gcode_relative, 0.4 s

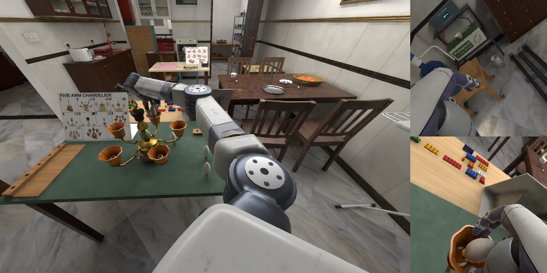R 685 -559 972, 0 3 -100, 33 -94 -2, 46, tips 10 16 124, 24 76 125, 7 79 125, -10 42 58, -22 41 53. L 449 551 1077, 8 4 -100, -86 -50 -9, 96, tips 15 10 124, 24 -101 126, 6 -104 125, -10 -40 66, -22 -39 59. Base. Head -63 40. Camera 89 -76 1374, 35 -68 -64, -89 -46 0

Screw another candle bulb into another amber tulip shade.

T1 G91 G1 X0.0 Y0.0 Z0.0 A0.0 B0.0 C0.0 S45.7
T1 M100 (thumb) 1.0 1.0 1.1
T1 M100 (ring) 0.1 -0.2 5.6
T1 M100 (little) 0.6 -1.5 4.7
